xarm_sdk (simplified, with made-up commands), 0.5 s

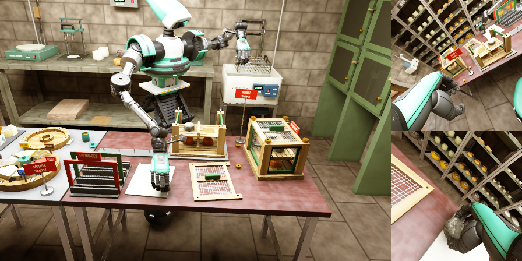R 605 -484 32, 0 -1 -100, 83 -56 0, 48, tips 15 15 124, 21 78 125, 4 77 125, -12 72 122, -28 74 109. L 323 306 384, 0 0 -100, -79 61 0, 32, tips 15 -24 124, 21 -70 125, 4 -70 125, -13 -71 122, -28 -73 109. Base. Camera 1325 -1009 766, -63 61 -47, 68 73 3
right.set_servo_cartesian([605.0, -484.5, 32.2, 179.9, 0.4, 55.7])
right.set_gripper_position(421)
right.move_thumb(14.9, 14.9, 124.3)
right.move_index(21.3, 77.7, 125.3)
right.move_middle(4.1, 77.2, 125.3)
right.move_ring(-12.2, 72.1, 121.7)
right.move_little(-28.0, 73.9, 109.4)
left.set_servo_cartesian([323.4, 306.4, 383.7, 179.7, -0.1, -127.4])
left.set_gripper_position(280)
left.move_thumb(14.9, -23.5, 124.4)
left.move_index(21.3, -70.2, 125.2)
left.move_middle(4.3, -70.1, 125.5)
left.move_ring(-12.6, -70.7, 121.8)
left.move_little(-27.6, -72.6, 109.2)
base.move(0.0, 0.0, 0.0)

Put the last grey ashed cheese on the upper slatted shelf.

right.set_servo_cartesian([587.1, -424.2, 67.3, 179.8, 0.2, 59.0])
right.set_gripper_position(291)
right.move_thumb(15.3, 26.5, 123.2)
right.move_index(21.0, 69.7, 124.3)
right.move_middle(3.7, 72.0, 124.5)
right.move_ring(-12.2, 70.6, 121.7)
right.move_little(-27.9, 72.4, 109.4)
left.set_servo_cartesian([323.3, 306.5, 383.8, 179.7, -0.1, -127.4])
left.move_thumb(14.8, -23.7, 124.3)
left.move_index(21.3, -71.0, 125.0)
left.move_middle(4.3, -70.2, 125.5)
left.move_ring(-12.6, -70.5, 121.7)
left.move_little(-27.8, -72.0, 109.2)
base.move(0.1, 0.0, 0.0)
